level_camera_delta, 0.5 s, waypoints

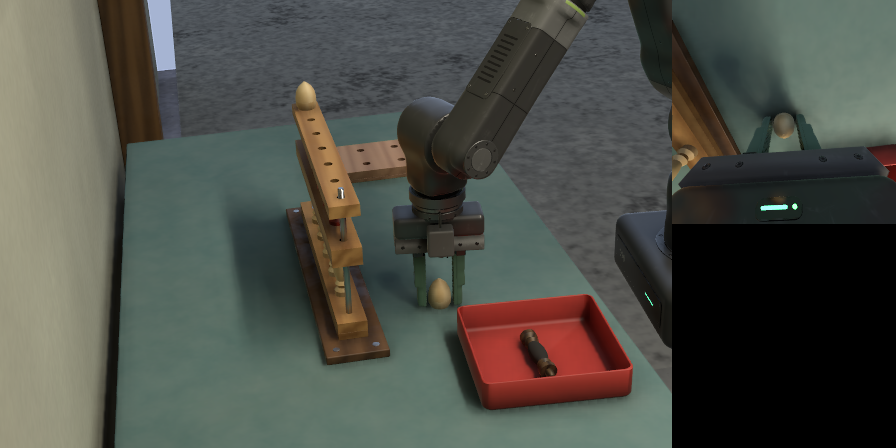R 88 719 1232, 0 100 0, 100 0 1, 34. Base. Camera 736, -3 44 90, 100 6 0

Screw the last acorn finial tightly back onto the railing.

R500482500500500499481 B500500500
